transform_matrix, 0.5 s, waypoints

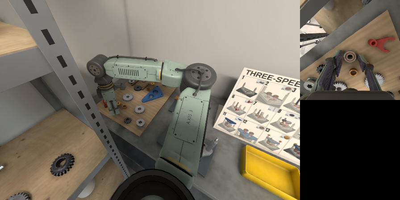R 629 221 42, 0 0 -100, 90 43 0, 45. Base. Head 3 44. Camera 238 4 491, 72 4 -69, 5 -100 0
matrix: -0.428 0.904 -0.002 0.629 0.904 0.428 -0.002 0.221 0.000 -0.003 -1.000 0.042; gripper: 0.045
base: 0.000 0.000 0.000
head: 0.054 0.766

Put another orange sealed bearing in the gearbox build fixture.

matrix: -0.420 0.907 -0.004 0.630 0.908 0.420 0.000 0.221 0.002 -0.003 -1.000 0.036; gripper: 0.025
